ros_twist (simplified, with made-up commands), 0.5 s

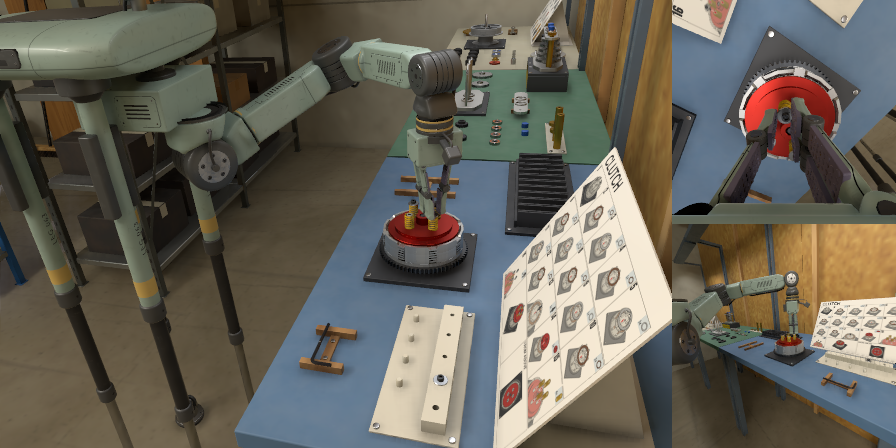R 712 -25 135, 0 0 -100, -85 -52 0, 15. Base. Camera 834 -919 605, -29 82 -49, 95 29 -8

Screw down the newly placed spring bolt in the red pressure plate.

twist: {linear: {x: -0.004, y: 0.000, z: 0.001}, angular: {x: -0.01, y: 0.00, z: 2.21}}
gripper: {position: 0.015}
cmd_vel: {linear: {x: 0.000, y: 0.000}, angular: {z: 0.000}}
